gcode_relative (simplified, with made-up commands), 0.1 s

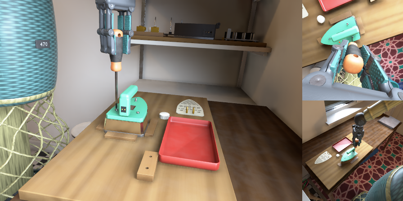R 542 -113 242, -1 0 -100, -47 -88 0, 31. Camera 798 -593 280, -29 90 -31, 94 32 5

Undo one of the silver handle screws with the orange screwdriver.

G91 G1 X0.4 Y0.5 Z-0.1 A-0.1 B0.0 C-12.6 S21.1
